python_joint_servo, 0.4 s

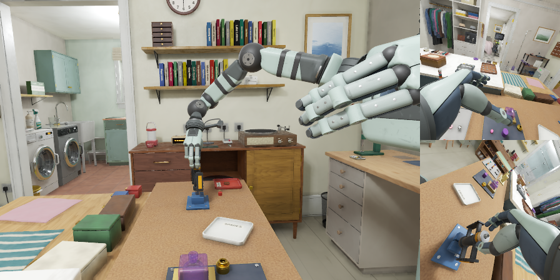R joints 116 30 -29 67 -69 -37 -63, 500 -376 139, 1 1 -100, 31 95 1, 36, tips 13 15 105, 20 64 105, 5 64 105, -8 34 55. L joints 130 103 68 143 40 6 -8, 419 220 330, 29 -83 -48, -95 -31 -4, 81, tips 13 10 103, 18 -89 104, 3 -89 105, -11 -90 102. Torso joints 779. Base. Camera 593 450 338, -17 -98 -14, -99 17 -2
right.servo_j([2.026, 0.525, -0.503, 1.170, -1.206, -0.642, -1.105])
right.gripper.move(0.036)
right.move_thumb(0.013, 0.015, 0.105)
right.move_index(0.020, 0.064, 0.105)
right.move_middle(0.005, 0.064, 0.105)
right.move_ring(-0.008, 0.034, 0.055)
left.servo_j([2.269, 1.798, 1.192, 2.502, 0.691, 0.104, -0.148])
left.gripper.move(0.081)
left.move_thumb(0.013, 0.010, 0.103)
left.move_index(0.018, -0.089, 0.104)
left.move_middle(0.003, -0.089, 0.105)
left.move_ring(-0.011, -0.090, 0.102)
torso.move(0.779)
base.move(0.000, 0.000, 0.000)

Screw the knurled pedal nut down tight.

right.servo_j([1.785, 0.697, 0.120, 0.755, -1.103, -1.414, -1.408])
right.move_ring(-0.008, 0.034, 0.056)
left.servo_j([2.267, 1.799, 1.190, 2.502, 0.688, 0.105, -0.152])
torso.move(0.781)
